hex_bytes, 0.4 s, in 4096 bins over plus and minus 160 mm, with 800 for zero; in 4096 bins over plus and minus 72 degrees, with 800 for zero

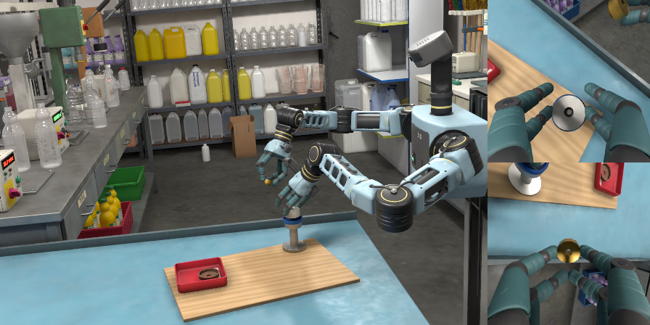R 28 581 1835, -43 85 -31, -84 -50 -21, 24, tips 18 -20 131, 19 20 131, -19 6 127, -19 -8 127. L 84 619 1681, -47 79 40, 65 0 76, 40, tips 19 28 131, 19 -28 131, -19 -28 131, -19 29 131. Base. Camera 771, -2 27 96, 100 8 0

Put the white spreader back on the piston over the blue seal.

800800800800800800EAF8008008008008008008008008008008008007BC80083F800800800A2B800800800800800800800800800800800800800800800
